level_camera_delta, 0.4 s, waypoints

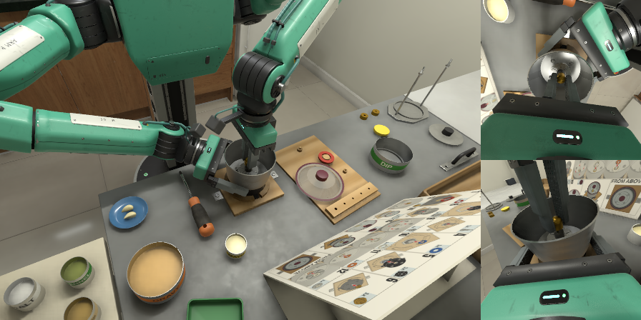R 47 500 415, 94 26 -22, -23 1 -97, 105. L 46 450 415, 0 100 0, -43 0 90, 17. Base. Camera 550, 4 74 67, 100 -6 0

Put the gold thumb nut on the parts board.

R500501500499500501491 L513454501500503500483 B500500500
